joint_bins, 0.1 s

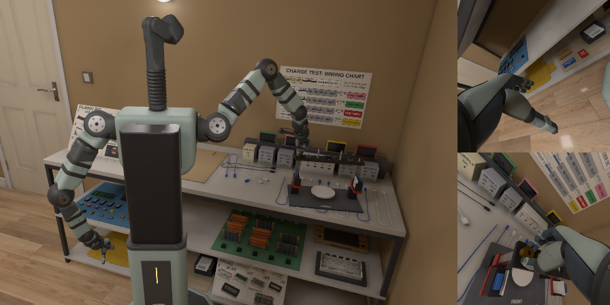R joints 151 34 -68 107 -34 2 -24, 320 -612 1009, 0 1 -100, 83 -55 0, 20, tips 13 23 104, 20 56 105, 6 56 104, -8 36 47. L joints 154 146 -44 65 -26 -1 -131, 167 303 528, 1 -2 -100, -100 0 -1, 81, tips 13 10 103, 18 -89 104, 3 -90 105, -11 -90 102. Torso joints 783. Base. Camera -1079 -199 1620, 91 -5 -40, -4 -100 3

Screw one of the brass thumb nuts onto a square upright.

119 115 143 134 161 131 183 17 128 128 128 128 128 128 128 128 128 128 128 128 128 128 128 128 128 128 128 255 128 128 128 128 128 128 128 128 128 128 128 128 128 128 128 128
